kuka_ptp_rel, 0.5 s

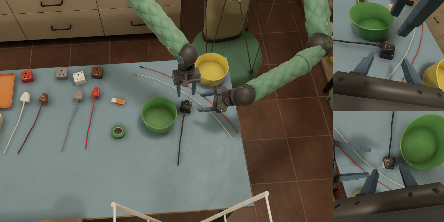R joints -27 116 14 117 93 -55 43, 688 -513 140, 26 -3 -96, -7 -100 1, 51. L joints 69 -5 -72 70 -77 62 -52, 723 -446 86, -33 -74 -59, -91 41 0, 68. Torso joints 585. Camera 1424 -765 1484, -44 10 -89, 22 98 0

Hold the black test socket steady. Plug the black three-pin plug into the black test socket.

R: PTP_REL {A1 2.76, A2 -0.36, A3 0.05, A4 0.25, A5 1.71, A6 -2.35, A7 -1.05}
L: PTP_REL {A1 1.25, A2 1.00, A3 0.86, A4 1.06, A5 0.75, A6 1.09, A7 0.91}
